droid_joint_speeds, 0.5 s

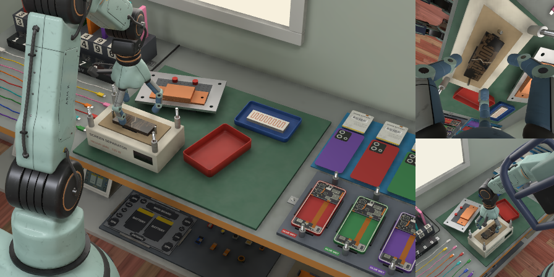R joints -14 8 119 -3 43 15, 371 91 128, 0 0 -100, 100 1 0, 85, tips 0 -51 146, 44 25 146, -44 25 146. Torso joints 236. Base. Camera -679 -787 1222, 63 40 -66, 52 -85 -2

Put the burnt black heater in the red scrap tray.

[0.01, 0.09, 0.04, -0.01, -0.13, 0.01, 0.49, 0.000, 0.017, 0.000, -0.013, -0.008, 0.000, 0.013, -0.008, 0.000, 0.000, 0.000, 0.000, 0.000]
